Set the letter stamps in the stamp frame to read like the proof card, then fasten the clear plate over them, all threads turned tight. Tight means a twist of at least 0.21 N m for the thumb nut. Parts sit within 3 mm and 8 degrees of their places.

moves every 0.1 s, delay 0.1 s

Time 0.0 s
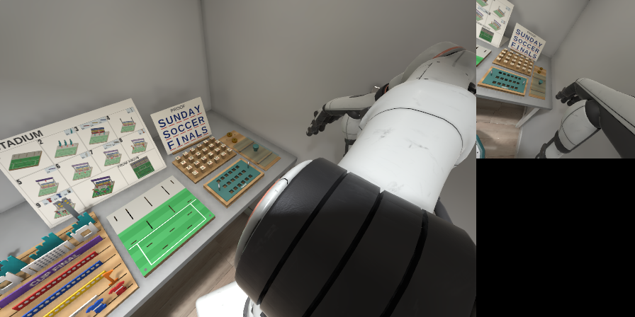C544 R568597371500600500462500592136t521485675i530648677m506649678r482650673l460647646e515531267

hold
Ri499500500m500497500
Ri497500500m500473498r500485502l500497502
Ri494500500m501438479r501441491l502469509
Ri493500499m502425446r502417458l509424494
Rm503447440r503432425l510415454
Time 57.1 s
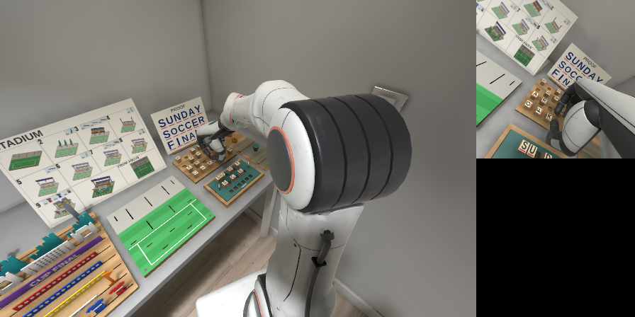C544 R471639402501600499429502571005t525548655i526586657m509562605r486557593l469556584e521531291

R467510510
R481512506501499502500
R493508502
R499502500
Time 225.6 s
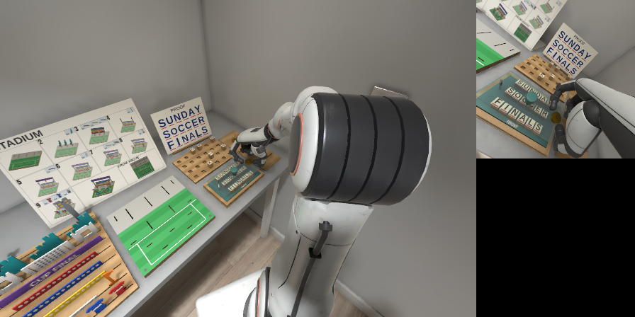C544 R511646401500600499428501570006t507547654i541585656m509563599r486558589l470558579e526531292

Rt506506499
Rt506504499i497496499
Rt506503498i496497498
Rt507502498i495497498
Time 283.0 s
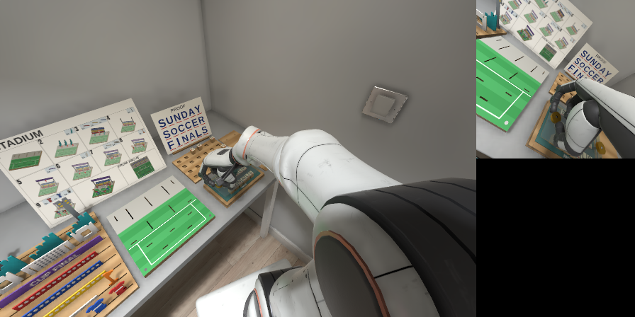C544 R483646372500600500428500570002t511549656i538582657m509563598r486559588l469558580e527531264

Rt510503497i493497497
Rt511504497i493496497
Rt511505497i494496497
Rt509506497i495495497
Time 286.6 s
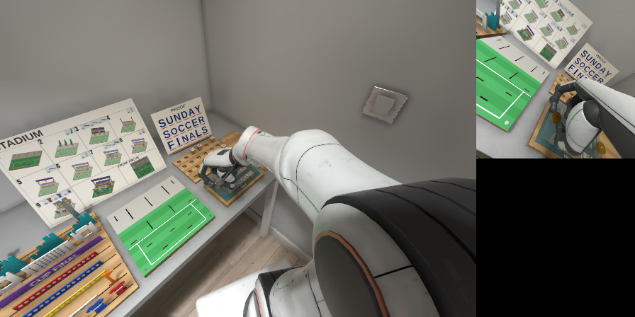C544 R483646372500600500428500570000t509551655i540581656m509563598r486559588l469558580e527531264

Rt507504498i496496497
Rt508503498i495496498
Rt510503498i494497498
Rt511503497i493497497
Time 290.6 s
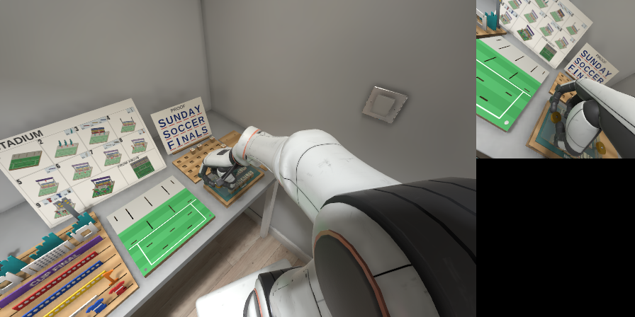C544 R483646372500600500428500570000t510551655i539581656m509563598r486559588l469558580e527531264

Rt508503498i494497498
Rt510503498i494497498
Rt511503497i494497497
Rt511504497i493496497
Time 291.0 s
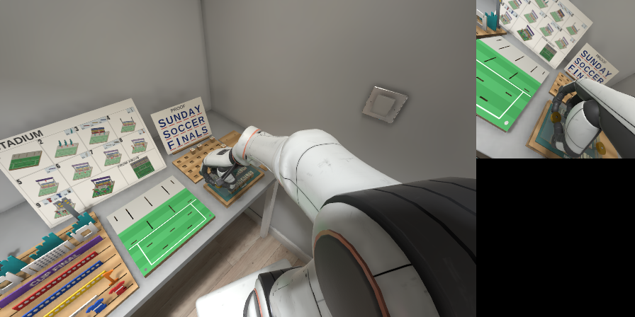C544 R483646372500600500428500570006t515546655i533585657m509563598r486559588l469558580e527531264

Rt510506497i494495497
Rt509507497i496495497
Rt504500500i497501500
Rt502497500i499503500
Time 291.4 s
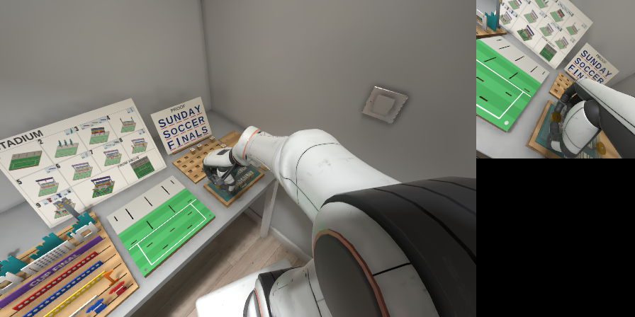C544 R483646372500600500428500570010t524544655i525587657m509563598r486559588l469558580e527531265

Rt501496500i500504500
Rt497497500i504503500
Rt490500500i509500500
Rt485505500i514496500
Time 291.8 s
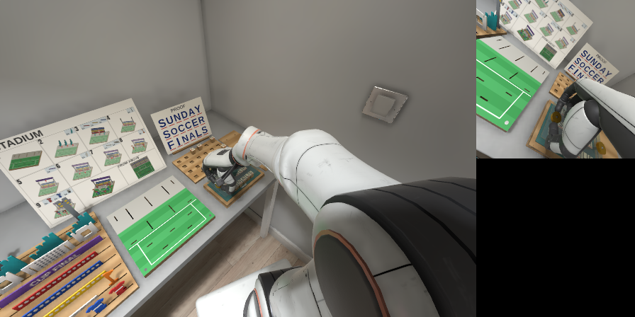C544 R483646372500600500428500570015t520540655i530591657m509563598r486559588l469558580e527531264

Rt486508500i513493500
Rt492507499i506493499
Rt500507499i500493498
Rt505508499i495492498
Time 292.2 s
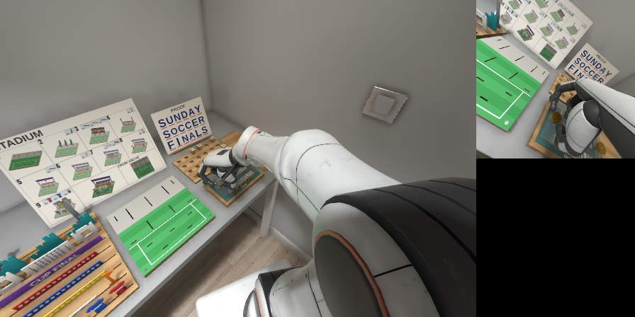C544 R483646372500600500428500570002t507549655i541583656m509563598r486559588l469558580e527531264

Rt506508499i495493498
Rt506505499i496495499
Rt507504498i496496498
Rt508503498i495497497
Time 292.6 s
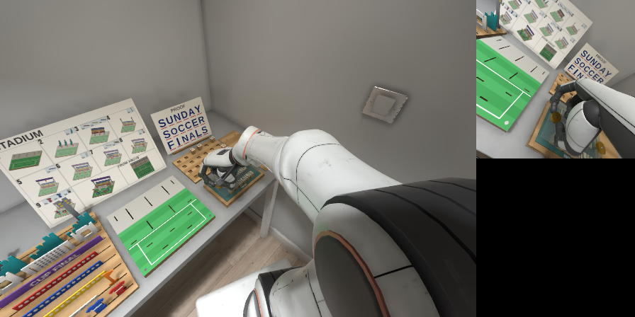C544 R483646372500600500428500570000t510550655i538581657m509563598r486559588l469558580e527531264

Rt509503498i494497497
Rt510503497i493497497
Rt511504497i493497497
Rt511505497i494496497
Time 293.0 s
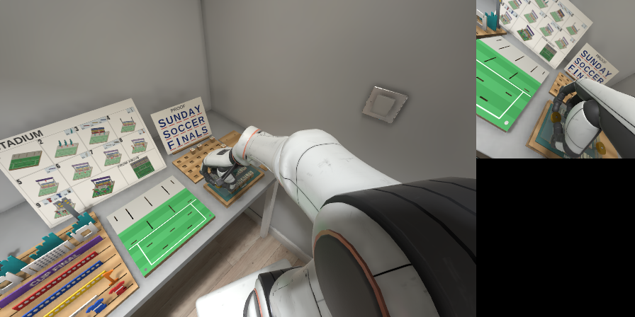C544 R483646372500600500428500570007t516546655i531586656m509563598r486559588l469558580e527531265

Rt510506498i496495498
hold
Rt503498500i498502500
Rt501496500i499505500
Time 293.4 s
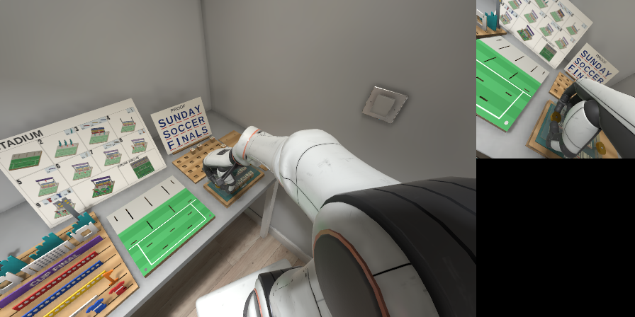C544 R483646372500600500428500570009t524544656i526587657m509563598r486559588l469558580e527531265

Rt499496500i501504500
Rt493499500i507501500
Rt487503500i513497500
Rt485507500i514494500
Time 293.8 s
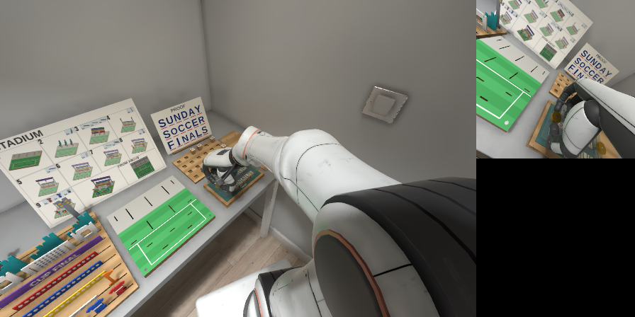C544 R483646372500600500428500570014t517542656i533590657m509563598r486559588l469558580e527531264

Rt489507499i508493499
Rt497507499i502493499
Rt503507499i497492498
Rt506508499i495492498
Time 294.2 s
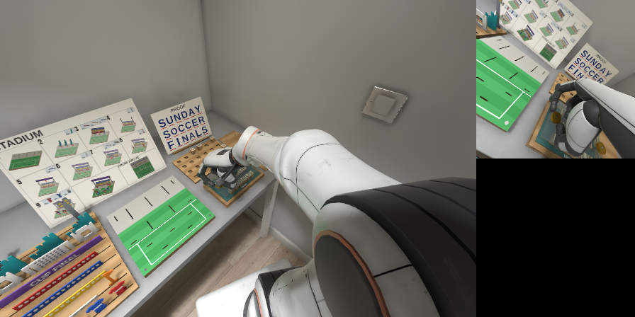C544 R483646372500600500428500570001t508550655i540581656m509563598r486559588l469558580e527531264

Rt506505499i496495498
Rt507504499i496496498
Rt507503498i495497498
Rt508503498i494497498
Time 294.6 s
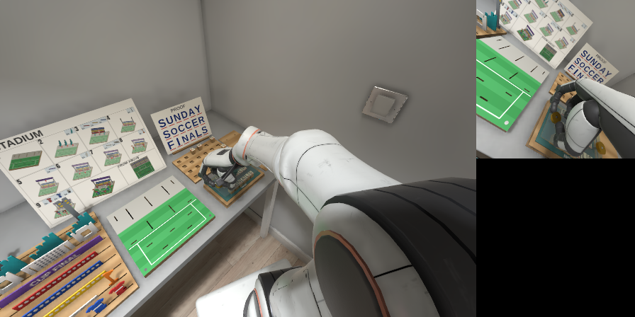C544 R483646372500600500428500570001t510550655i538582657m509563598r486559588l469558580e527531264

Rt510503497i494497497
Rt511504498i494497497
Rt511505497i494496497
Rt510506497i494495497
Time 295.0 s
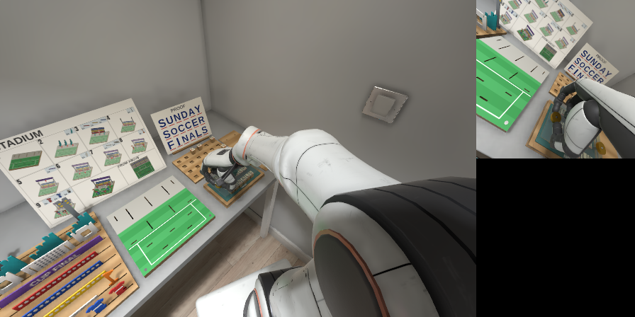C544 R483646372500600500428500570008t518545656i530586657m509563598r486559588l469558580e527531265

Rt508506497
Rt504499500i497501500
Rt502496500i499504500
Rt500496500i500504500
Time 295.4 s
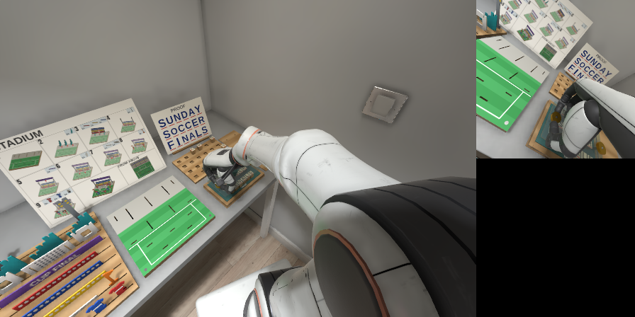C544 R483646372500600500428500570011t524543655i525588657m509563598r486559588l469558580e527531265

Rt496498500i505502500
Rt489501500i511499500
Rt485505500i515495500
Rt486507500i511493500
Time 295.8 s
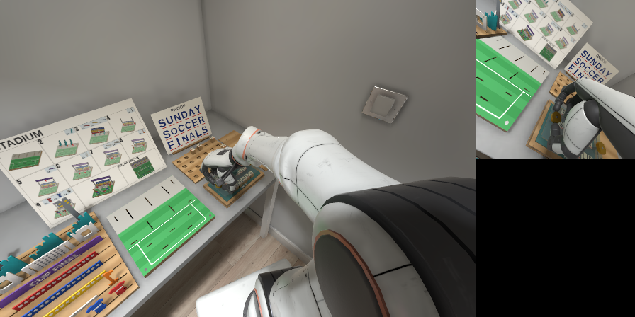C544 R483646372500600500428500570014t516541655i534590657m509563598r486559588l469558580e527531264

Rt494507499i505493499
Rt501508499i498493498
Rt506509499i495492498
Rt507506499
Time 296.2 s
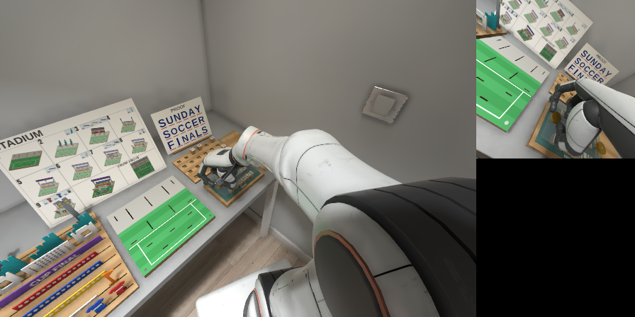C544 R483646372500600500428500570000t508551655i540581656m509563598r486559588l469558580e527531264

Ri496495498
Rt507504498i496496497
Rt508503498i495497497
Rt510503498i494497497
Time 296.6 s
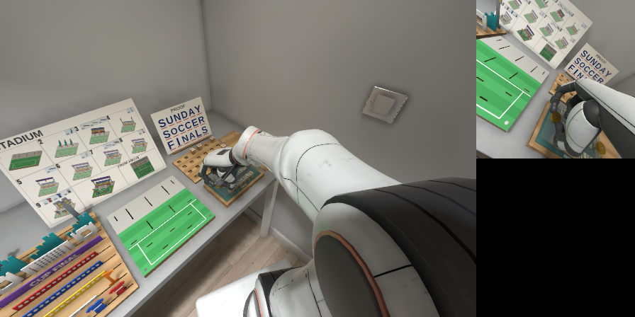C544 R483646372500600500428500570002t511549655i537582656m509563598r486559588l469558580e527531264

Rt511503498i493497498
Rt511504497i493496497
Rt510505497i493495497
Rt509506497i495495497
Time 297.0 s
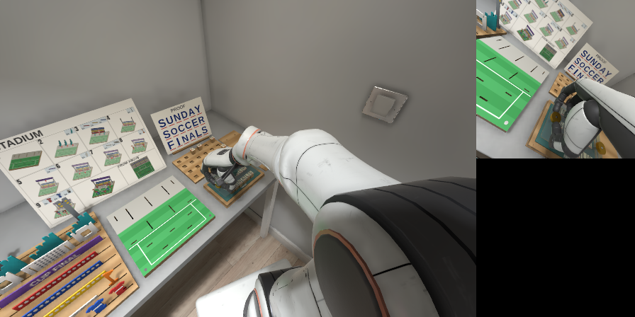C544 R483646372500600500428500570008t519545656i530586657m509563598r486559588l469558580e527531265

Rt505500500i497500500
Rt502498500i499503500
Rt501496500i500504500
Rt498497499i503503499
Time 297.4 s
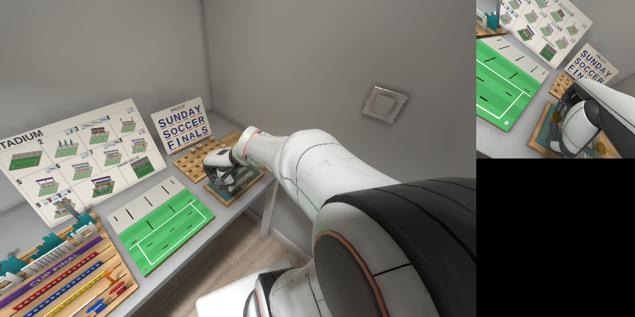C544 R483646372500600500428500570013t524542655i525590657m509563598r486559588l469558580e527531264

Rt492499500i509500500
Rt486504500i513496500
Rt485507500i513494500
Rt491508500i507494500
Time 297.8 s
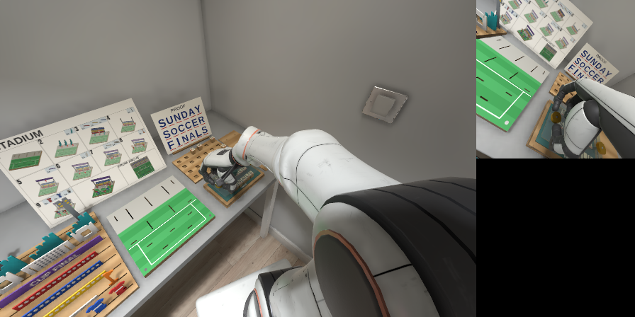C544 R483646372500600500428500570009t510544655i539587656m509563598r486559588l469558580e527531264

Rt498507499i501493499
Rt504508499i496492498
Rt506508499i495492498
Rt506505499i496495498
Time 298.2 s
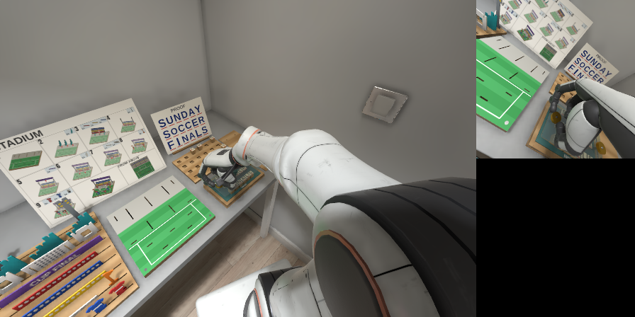C544 R483646372500600500428500570000t508551655i539581656m509563598r486559588l469558580e527531264

Rt507504499i496496498
R500501500t508503498i495497497
Rt509503498i494497497
Rt510503497i493497497
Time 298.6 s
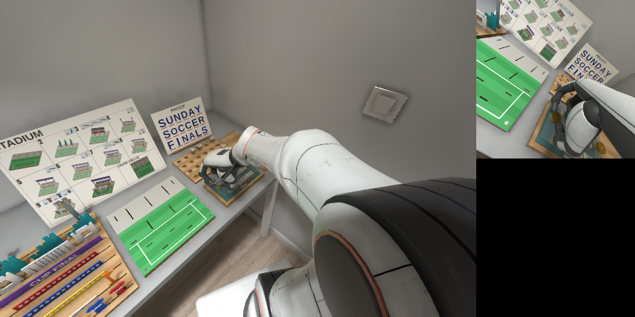C544 R483646372500600500428500570003t512549655i536583656m509563598r486559588l469558580e526531265

Rt511504497i493497497
Rt511505497i494496497
Rt510506498i495495498
Rt508507498
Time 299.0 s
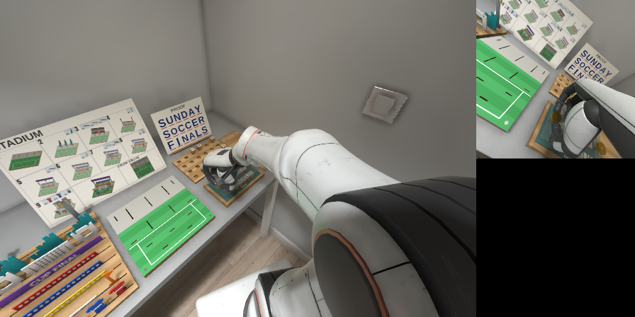C544 R483646372500600500428500570009t521544655i527587656m509563598r486559588l469558580e526531265

Rt504499500i498501500
Rt502496500i500504500
Rt500496499i501504500
Rt494498499i506502500
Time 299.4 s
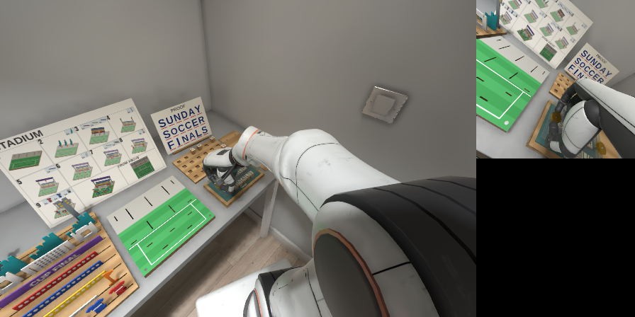C544 R483646372500600500428500570014t525541655i526590656m509563598r486559588l469558580e527531265

Rt487502500i511499500
Rt484506500i514495500
Rt488508500i510493500
Rt496507500i504493500
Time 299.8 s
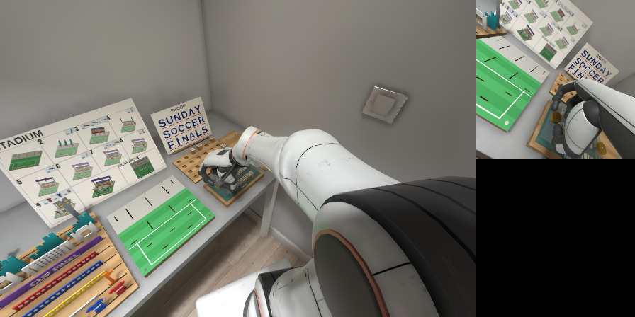C544 R483646372500600500428500570007t508546655i541586656m509563598r486559588l469558580e527531265

Rt503508499i498493498
Rt506508499i495492498
Rt506506499
Rt507504499i496496498
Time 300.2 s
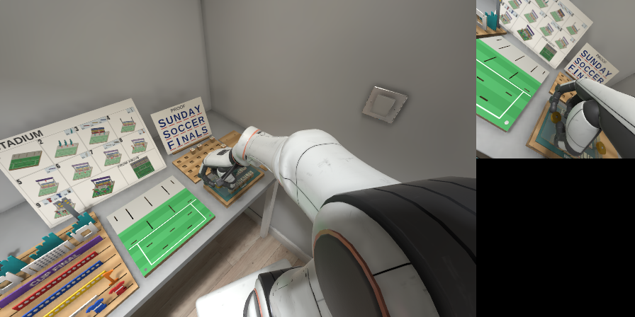C544 R483646372500600500428500570000t509551655i540581657m509563598r486559588l469558580e526531265

Ri495497497
Rt508503498i494497497
Rt510503498i494497497
Rt511503498i493497497
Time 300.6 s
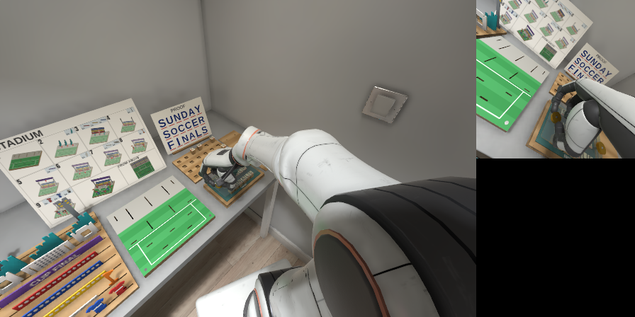C544 R483646372500600500428500570004t512548655i535584657m509563598r486559588l469558580e527531265

Rt511504498i493496497
Rt511505497i494495497
Rt509506497
Rt505500500i498500500
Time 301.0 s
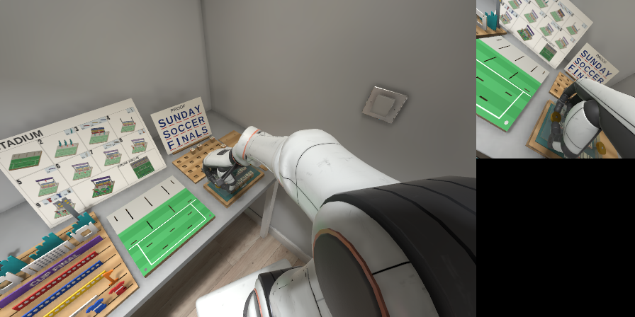C544 R483646372500600500428500570010t522544655i526587657m509563598r486559588l469558580e526531265

Rt503498500i499503500
Rt502497500i500504500
Rt497498500i503503500
Rt490500500i509500500
